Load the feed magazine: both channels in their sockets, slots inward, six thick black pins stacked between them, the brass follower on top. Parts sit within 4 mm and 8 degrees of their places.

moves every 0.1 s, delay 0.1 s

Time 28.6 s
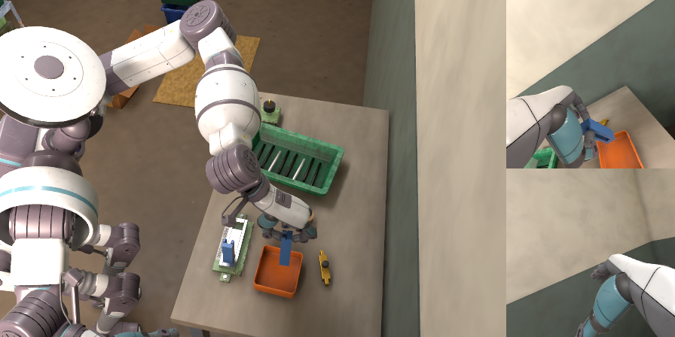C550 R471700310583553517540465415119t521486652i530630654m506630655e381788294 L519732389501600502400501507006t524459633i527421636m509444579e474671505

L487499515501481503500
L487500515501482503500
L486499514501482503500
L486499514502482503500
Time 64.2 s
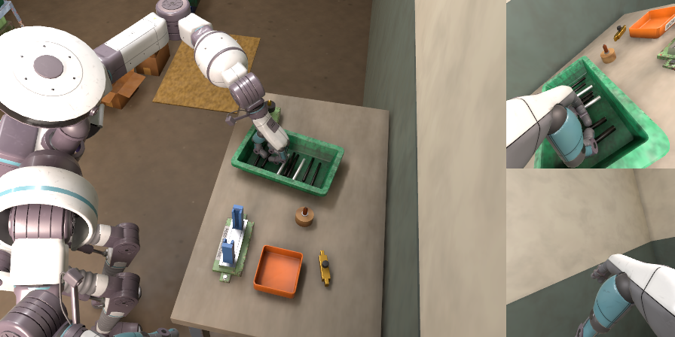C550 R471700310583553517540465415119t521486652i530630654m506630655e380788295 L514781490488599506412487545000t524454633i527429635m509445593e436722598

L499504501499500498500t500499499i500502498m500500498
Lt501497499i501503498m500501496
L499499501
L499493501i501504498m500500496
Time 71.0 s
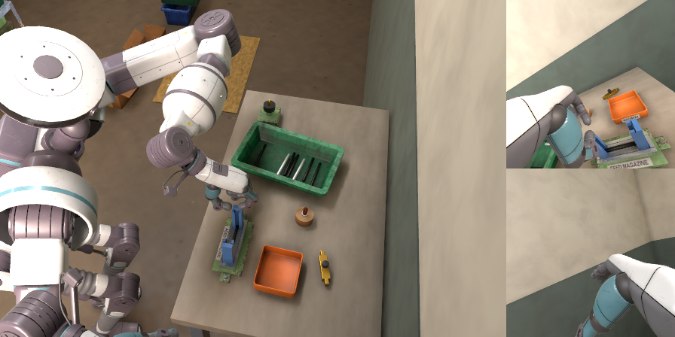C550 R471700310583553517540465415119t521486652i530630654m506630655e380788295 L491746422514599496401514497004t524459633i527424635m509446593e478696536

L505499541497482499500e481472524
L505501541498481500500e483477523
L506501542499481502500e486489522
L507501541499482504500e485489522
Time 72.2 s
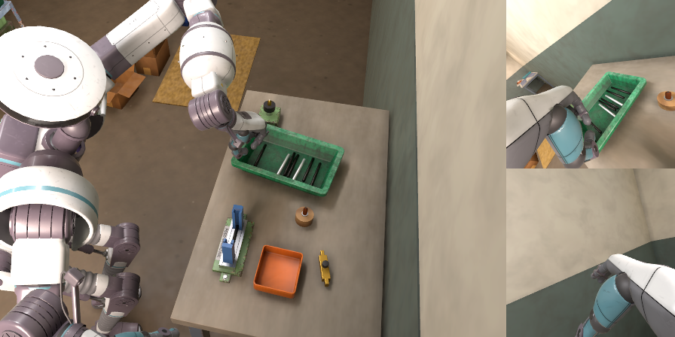C550 R471700310583553517540465415119t521486652i530630654m506630655e381788295 L499746470493600503429498429004t524459633i527424635m509446593e459677560

L507501528507487512500e495483493
L507502526507488512500e498487491
L506505525508489511500e500489490
L506511525509489511500e503490485
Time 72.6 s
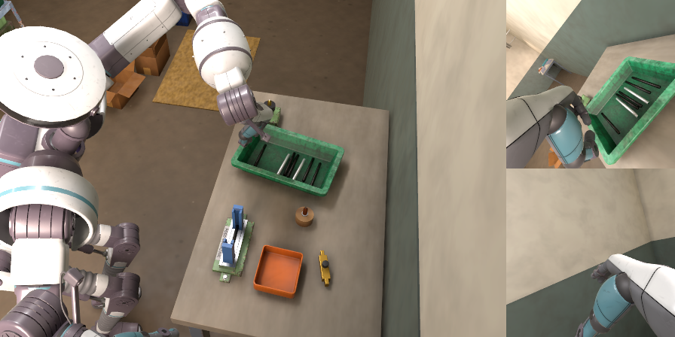C550 R471700310583553517540465415119t521486652i530630654m506630655e381788295 L501747482475596510445494417004t524459633i527424635m509446593e457672559

L506521523510489512500e508494481
L506532520510490511500e512496475
L505543515508492509500e515507481
L503548511505495506500e517519488
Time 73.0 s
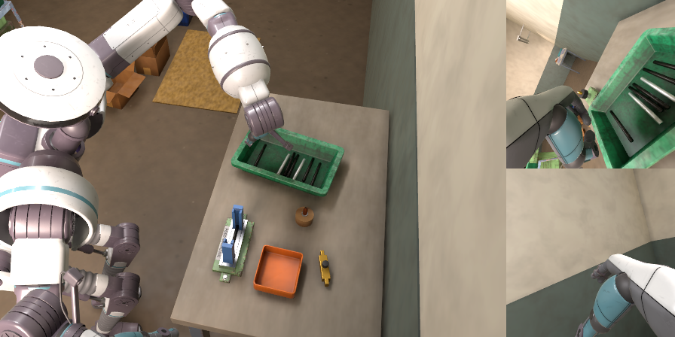C550 R471700310583553517540465415119t521486652i530630654m506630655e381788294 L503757492457589518459499409004t524459633i527424635m509446593e460669552

L501544507503498503500
L501533504
L500518501
hold
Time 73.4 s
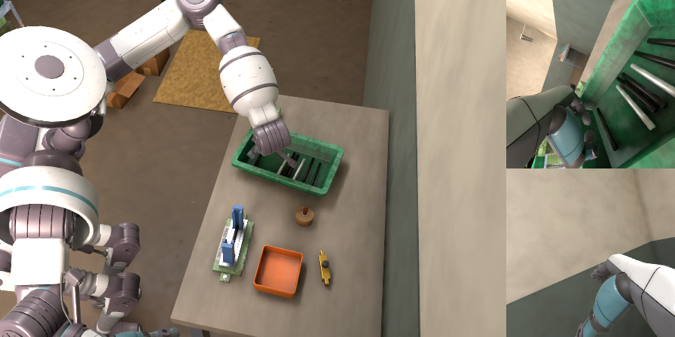C550 R471700310583553517540465415119t521486652i530630654m506630655e381788294 L503774495453586519463500407004t524459633i527424635m509446593e466677548

hold
hold
hold
L500505501499500499500
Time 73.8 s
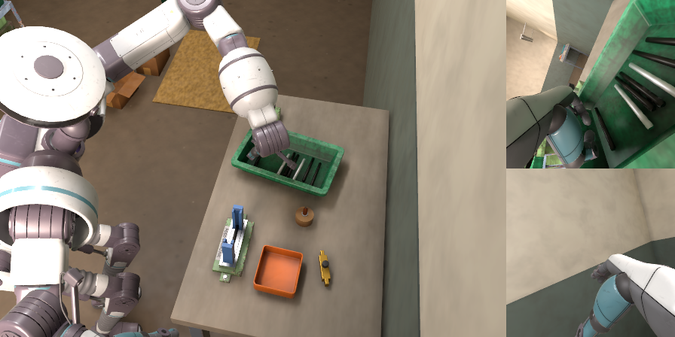C550 R471700310583553517540465415119t521486652i530630654m506630655e381788294 L503774495453586519462500407004t524459633i527424635m509446593e466678549

L499509501499500498500
L499513500
L500514500
L501511499
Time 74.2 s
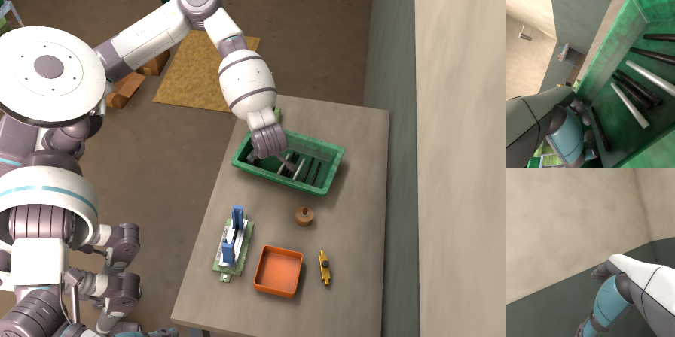C550 R471700310583553517540465415119t521486652i530630654m506630655e381788294 L503778495455587519462500407004t524459633i527424635m509446593e467680549

L502504499
L504500498
L505500498i500500501
L507500497
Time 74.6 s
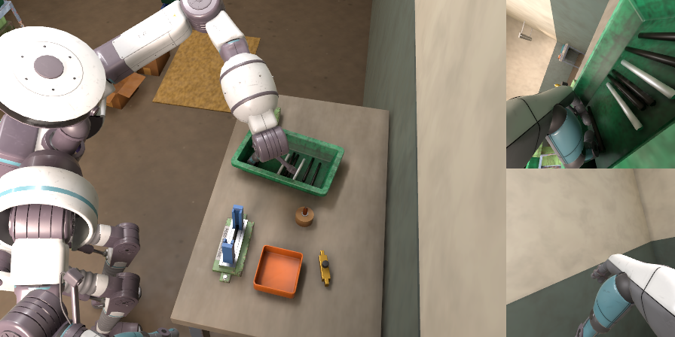C550 R471700310583553517540465415119t521486652i530630654m506630655e381788294 L504780494455587519462500407004t524459633i527424635m509446593e468682549

L508500497e502499495
L508501497e503500493
L508501497e503501494
L508501497e503501494
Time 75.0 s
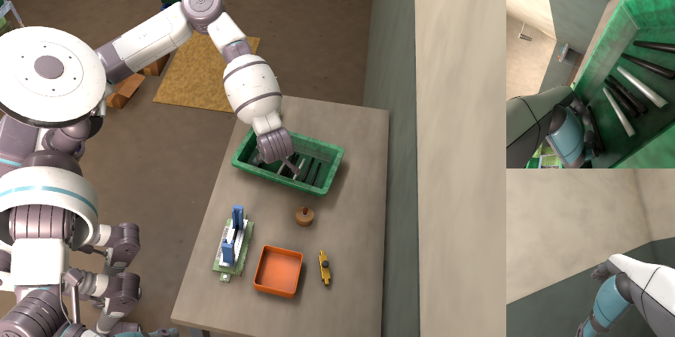C550 R471700310583553517540465415119t521486652i530630654m506630655e381788294 L507780493455587519462500407004t524459633i527424635m509446593e469682546

L508501497
L505499498
L502497500
L502492500499502500500
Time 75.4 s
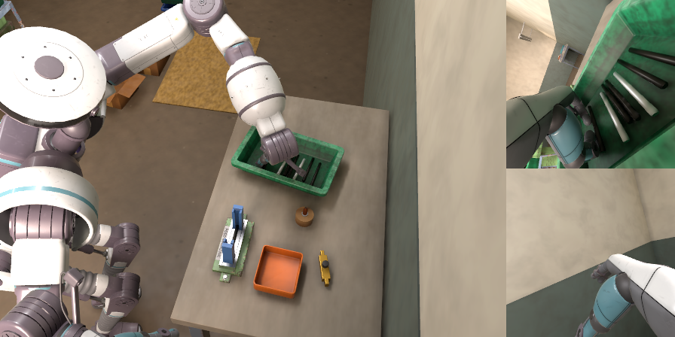C550 R471700310583553517540465415119t521486652i530630654m506630655e381788294 L510779492455587519462500407004t524459633i527424636m509446593e470682544

L502489499497504499500
L502490498494509498500
L501495499492513498500
L500497500491515498500
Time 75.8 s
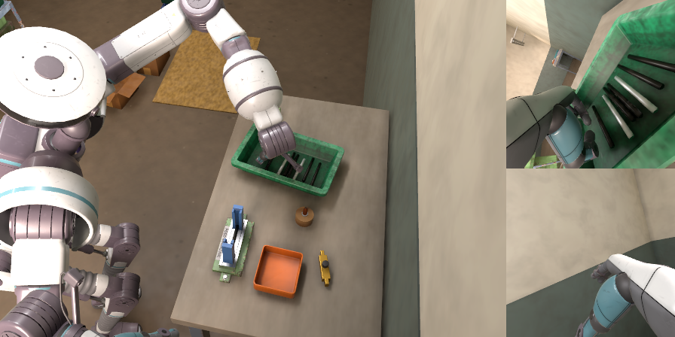C550 R471700310583553517540465415119t521486652i530630654m506630655e381788294 L511776491458589518453495412004t524459633i527424636m509446593e468680547

L500498500490515497500
L500498500491515497500e485496524
L499499500491516497500
L500499499491516496500
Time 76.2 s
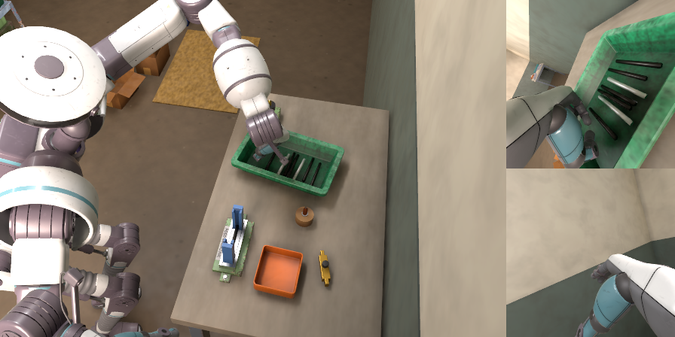C550 R471700310583553517540465415119t521486652i530630654m506630655e381788294 L511775491464592515434487426004t524459633i527424636m509446593e462679557

L500499500492516496500
L500499501492516497500
L500499500492516497500e484514530
L500499500492516496500e485523531
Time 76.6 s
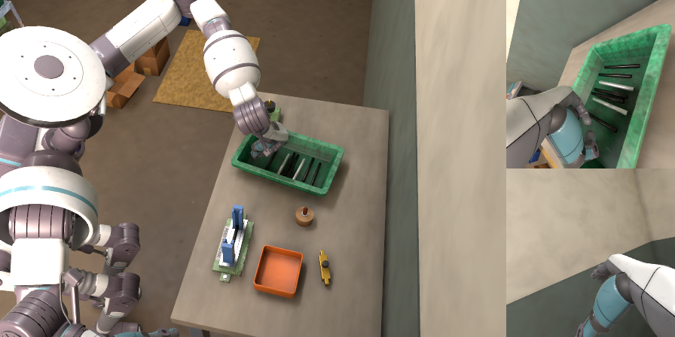C550 R471700310583553517540465415119t521486652i530630654m506630655e381788295 L512775491472595512418482446004t524459633i527424636m509446593e456680567

L500500501493516496500
L500500501494516496500
L500500500494516496500
L500499500494516496500
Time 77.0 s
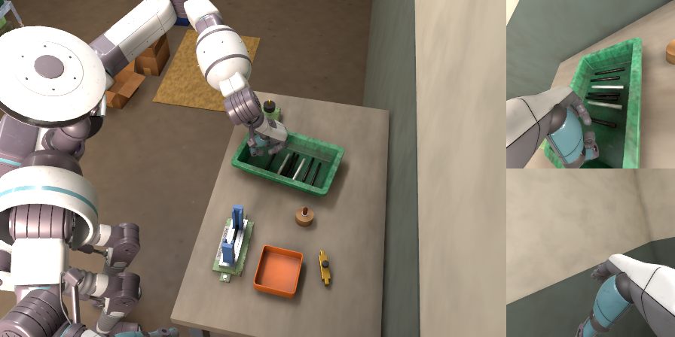C550 R471700310583553517540465415119t521486652i530630654m506630655e381788295 L512775491480598509406483469004t524459633i527424636m509446593e450688579

L500500500494517496500
L500500500494517495500e481509520
L500500501494517495500
L500500501495516496500
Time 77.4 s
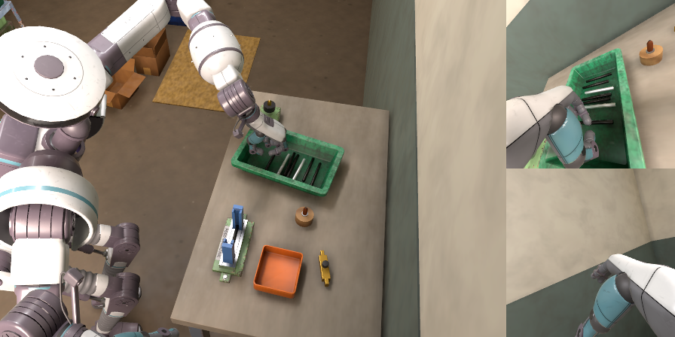C550 R471700310583553517540465415119t521486652i530630654m506630655e381788295 L512774490488599505401488495004t524459633i527424636m509446593e443692588

L500501501496516496500
L500500500496517495500
L501499500496517495500
L502500500496517495500e484507513
